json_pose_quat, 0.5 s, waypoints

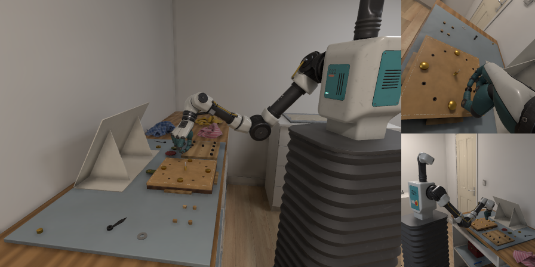R 536 -256 92, 0 0 -100, 65 76 0, 3, tips 18 33 106, 18 59 108, 7 45 63, -10 43 56, -22 42 51. Base. Camera 635 620 434, -18 -94 -28, -98 19 0
{"arm": {"position": [0.536, -0.256, 0.092], "rotation": [0.001, -0.345, -0.939, -0.001], "gripper": 0.003, "thumb": [0.018, 0.033, 0.106], "index": [0.018, 0.059, 0.108], "middle": [0.007, 0.045, 0.063], "ring": [-0.010, 0.043, 0.056], "little": [-0.022, 0.042, 0.051]}, "base": [0.000, 0.000, 0.000]}

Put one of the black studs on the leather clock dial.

{"arm": {"position": [0.606, -0.145, 0.086], "rotation": [-0.001, -0.345, -0.939, -0.001], "gripper": 0.000, "thumb": [0.018, 0.038, 0.104], "index": [0.019, 0.054, 0.105], "middle": [0.007, 0.044, 0.063], "little": [-0.021, 0.041, 0.052]}}
